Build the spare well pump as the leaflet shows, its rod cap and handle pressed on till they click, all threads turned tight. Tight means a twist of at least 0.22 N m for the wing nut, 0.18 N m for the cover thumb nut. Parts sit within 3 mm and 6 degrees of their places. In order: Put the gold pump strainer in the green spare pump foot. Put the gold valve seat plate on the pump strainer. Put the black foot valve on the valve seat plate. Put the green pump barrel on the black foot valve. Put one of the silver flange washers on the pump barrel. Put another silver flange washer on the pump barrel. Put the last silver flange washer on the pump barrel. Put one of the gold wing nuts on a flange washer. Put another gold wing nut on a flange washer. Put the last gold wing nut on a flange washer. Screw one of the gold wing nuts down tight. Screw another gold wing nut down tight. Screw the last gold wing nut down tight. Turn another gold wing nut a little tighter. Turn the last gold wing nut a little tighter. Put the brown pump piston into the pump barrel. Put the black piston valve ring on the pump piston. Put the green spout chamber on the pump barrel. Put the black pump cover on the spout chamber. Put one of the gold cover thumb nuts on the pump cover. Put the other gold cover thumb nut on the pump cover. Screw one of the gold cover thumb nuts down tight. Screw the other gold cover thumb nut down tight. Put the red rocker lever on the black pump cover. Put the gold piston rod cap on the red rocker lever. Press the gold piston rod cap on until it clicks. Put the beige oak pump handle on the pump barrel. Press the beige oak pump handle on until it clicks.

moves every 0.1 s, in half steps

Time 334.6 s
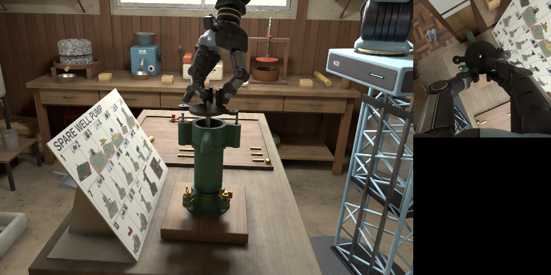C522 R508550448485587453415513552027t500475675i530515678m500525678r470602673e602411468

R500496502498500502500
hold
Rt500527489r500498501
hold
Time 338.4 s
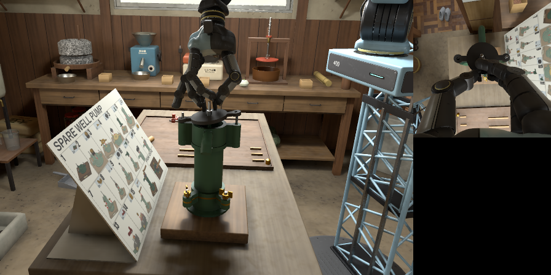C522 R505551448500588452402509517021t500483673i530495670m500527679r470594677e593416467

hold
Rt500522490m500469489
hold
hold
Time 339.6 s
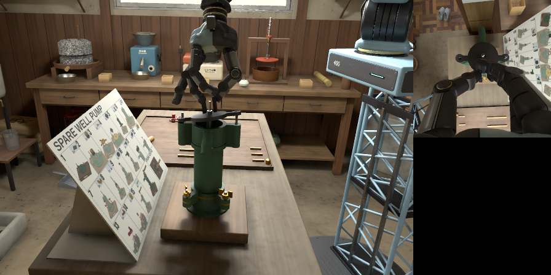C522 R506549448498588452402506516015t500487672i530492669m500525680r470595676e594415468

R496506498500500496500i500502501m500501500r500504498
R494506497i500504502m500499500r500506497
hold
hold
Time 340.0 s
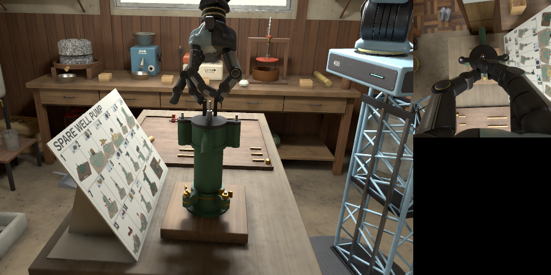C522 R505549448499587452402508516021t500483674i530495671m500527680r470600674e594415468

Ri500502501r500503499
Rt500497501i500509503m500502499r500506497
Rt500491501i500517504m500505498r500510494
Rt500485502i500525505m500507498r500513491
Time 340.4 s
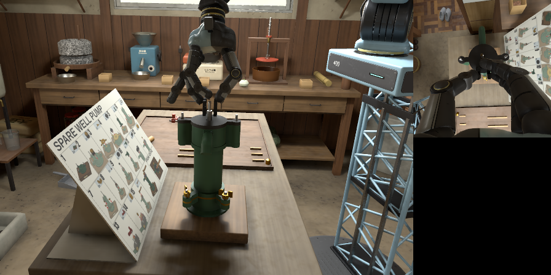C522 R505550448499588452402508516026t500480674i530504673m500529679r470607671e593416468

Rt500482502i500526504m500508499r500514490
Rt500485501i500522503m500509500r500512491
Rt500492500i500514501m500505500r500508493
Rt500498500m500501500r500504496
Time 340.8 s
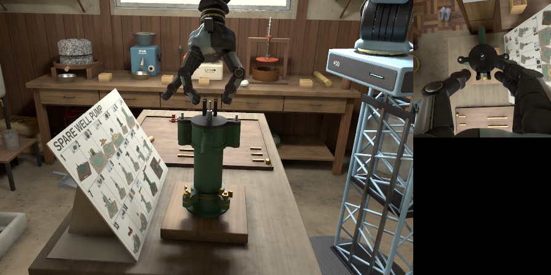C522 R505550448499588452402508516053t500462676i530532678m500538678r470622659e593416467

Rm500498500r500503497
R500492500
R500480500m500497500
R500478500
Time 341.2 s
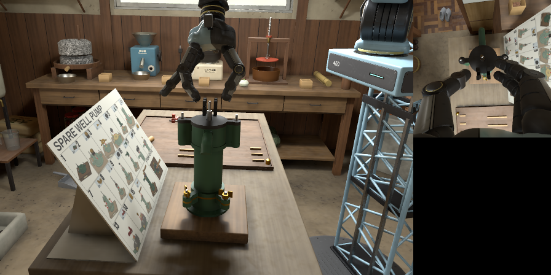C522 R505548448499588452402508516050t500463676i530534678m500536678r470624657e594415468

R500486500
hold
R500498500
hold
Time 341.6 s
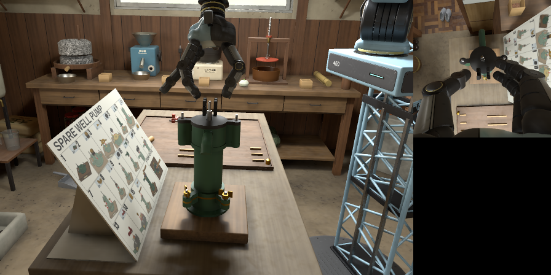C522 R505546448499588452402508516049t500463676i530534678m500535678r470624657e595414469

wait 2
Ri500501501
Rt500492503i500514503m500508502
Rt500474506i500542502m500526505
Rt500456503i500564494m500542502
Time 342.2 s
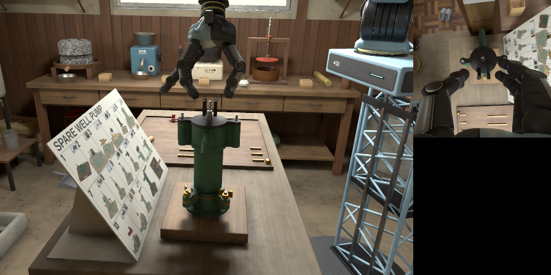C522 R505546448499588452402508516067t500454679i530551681m500545681r470624657e595414469

Rt500454498i500565482m500540498
Rt500469495i500547478m500530495
Rt500483495
Rt500492497i500512491
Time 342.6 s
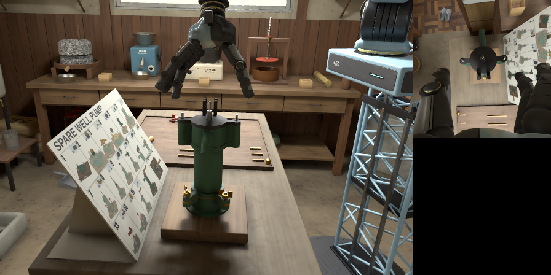C522 R505546448499588452402508516152t500412678i530619662m500588679r470624657e595414469

Ri500506495
R500500504t500500499m500499500
R497500526502498500500t500505500m500495500
R494500554t500508500m500492500e487500511
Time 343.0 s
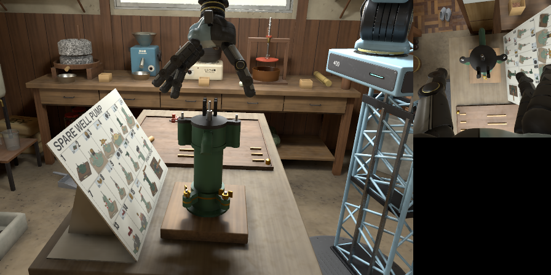C522 R505547449499588452402508516152t500409677i530624657m500589679r470624657e594414470

R489512581504496500500t500509499m500491499e472506513
R485528599506492501500t500510499m500491499e456514513
R484540607508490499500t500509499m500490499e446522514
R483544613510490499500t500507500m500490500e442528513
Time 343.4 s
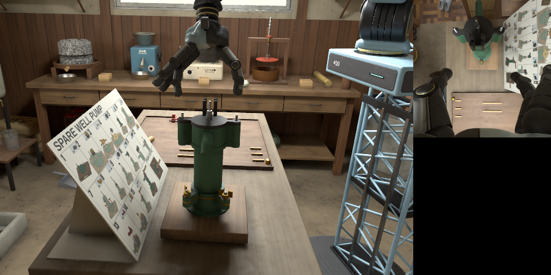C522 R502552470502590456401507511129t500422676i530625657m500575678r470624657e586416473

R485544613510488501500t500506500m500490500e442530513
R485544613510488501500t500506500m500489500e442532515
R485546613512488501500t500507499m500489500e442534517
R485546613514488502500t500508499m500489500e441536519
